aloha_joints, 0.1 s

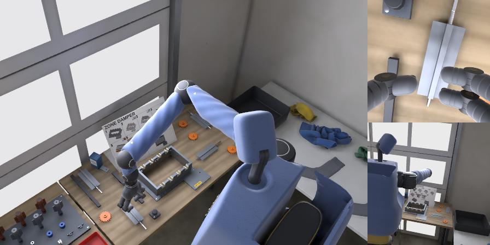R joints 84 17 -111 107 -70 -13 88, 615 36 72, 1 0 -100, -3 100 0, 27, tips 0 -25 159, 15 23 160, -15 24 160. Torso joints 898. Base. Camera -164 689 1736, 42 -55 -72, -76 -64 5
[1.470, 0.288, -1.944, 1.867, -1.213, -0.226, 1.531, 0.17, 0.000, -0.025, 0.159, 0.015, 0.023, 0.160, -0.015, 0.024, 0.160, 0.898, 0.000, 0.000, 0.000]

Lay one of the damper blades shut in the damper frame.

[1.451, 0.274, -1.933, 1.854, -1.220, -0.226, 1.610, 0.17, 0.000, -0.025, 0.159, 0.015, 0.023, 0.160, -0.015, 0.024, 0.161, 0.898, 0.000, 0.000, 0.000]
